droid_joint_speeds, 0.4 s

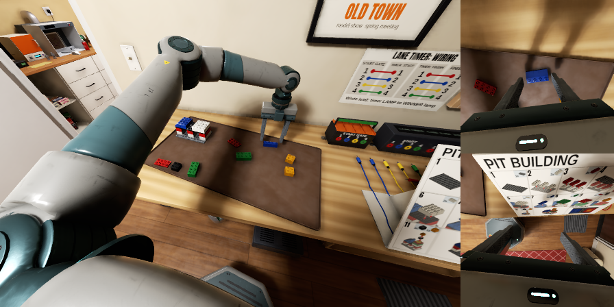R joints -6 118 23 119 -58 89 -144, 415 -438 253, 0 0 -100, 0 -100 0, 128. L joints 104 15 -113 76 108 -76 69, 698 68 45, 0 0 -100, 24 -97 0, 75. Torso joints 653. Base. Head 23 46. Camera 129 30 499, 64 28 -72, 39 -92 0

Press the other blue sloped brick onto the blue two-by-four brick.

[0.00, 0.00, 0.00, 0.00, 0.00, 0.00, 0.00, 0.00, -0.06, 0.00, -0.01, 0.01, -0.05, 0.05, 0.02, 0.41, 0.000, 0.000, 0.000, 0.000, 0.00, 0.00]
